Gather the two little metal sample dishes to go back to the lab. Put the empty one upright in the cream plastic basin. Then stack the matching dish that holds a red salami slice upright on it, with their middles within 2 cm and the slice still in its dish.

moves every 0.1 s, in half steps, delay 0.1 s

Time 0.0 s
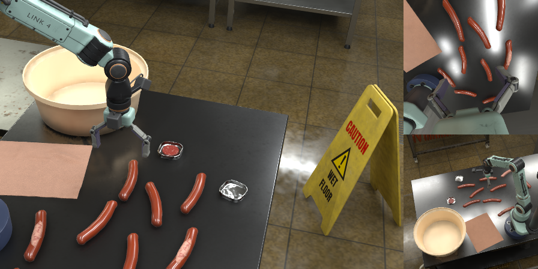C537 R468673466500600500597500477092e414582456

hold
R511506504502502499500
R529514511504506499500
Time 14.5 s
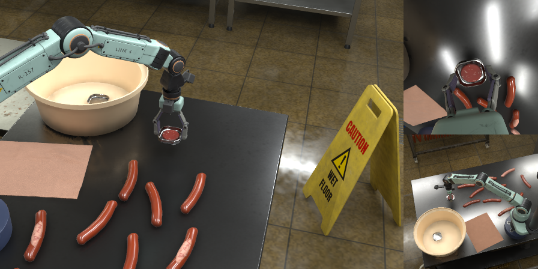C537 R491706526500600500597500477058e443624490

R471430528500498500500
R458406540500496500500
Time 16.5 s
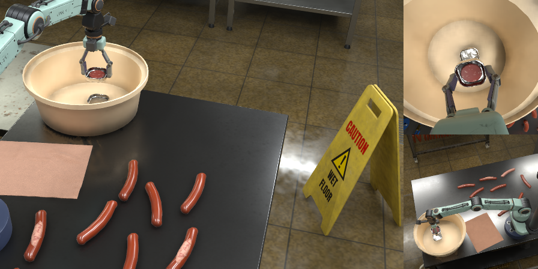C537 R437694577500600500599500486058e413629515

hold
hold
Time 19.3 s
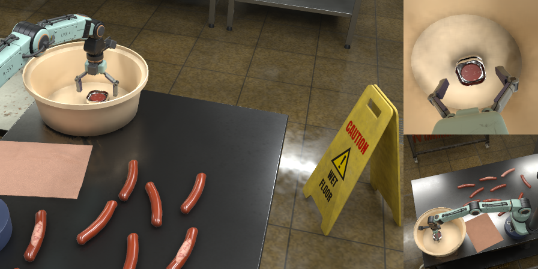C537 R437711577500600500599500486092e414638517

R500386500
R500376500
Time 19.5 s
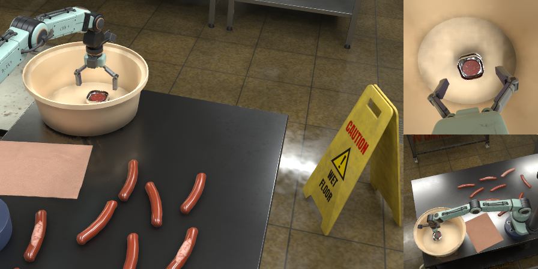C537 R437703577500600500599500486092e413633516

R499378498
R499390498
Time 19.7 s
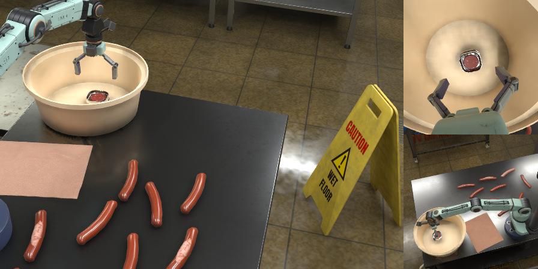C537 R437693577500600500599500486092e413629515

R499414498
R500436500
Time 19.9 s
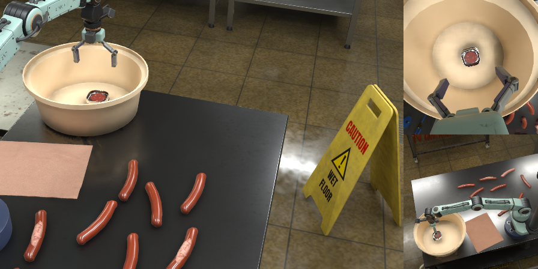C537 R437685577500600500599500486092e412626514

R500458500
R500474500
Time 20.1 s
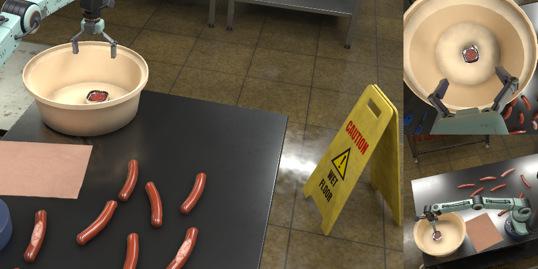C537 R437680577500600500599500486092e412625514

R500486500
hold
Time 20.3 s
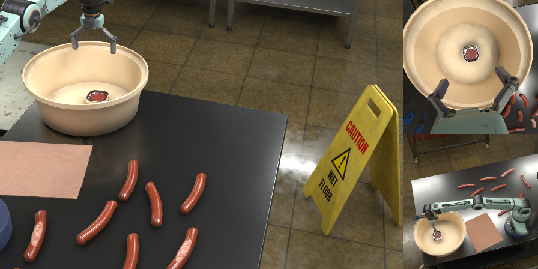C537 R437678577500600500599500486092e412625514

hold
hold
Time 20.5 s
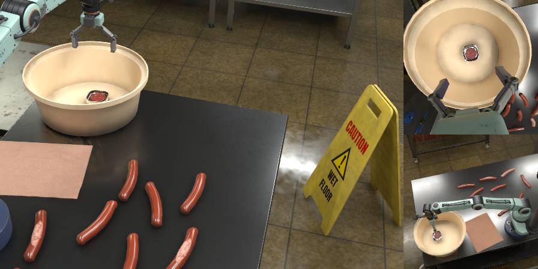C537 R437677577500600500599500486092e412625514

hold
hold
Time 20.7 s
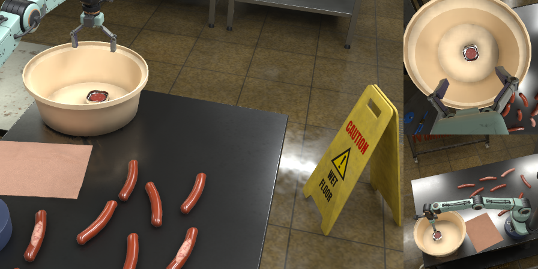C537 R437677577500600500599500486092e412625514

hold
hold
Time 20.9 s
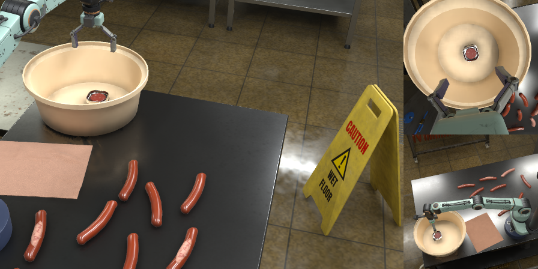C537 R437677577500600500599500486092e412625514

hold
hold
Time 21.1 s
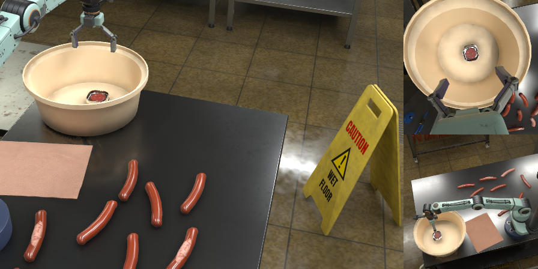C537 R437677577500600500599500486092e412625514

hold
hold
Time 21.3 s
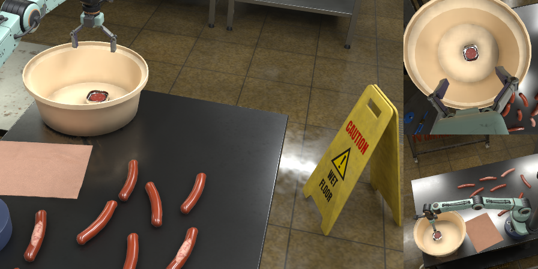C537 R437677577500600500599500486092e412625514

done
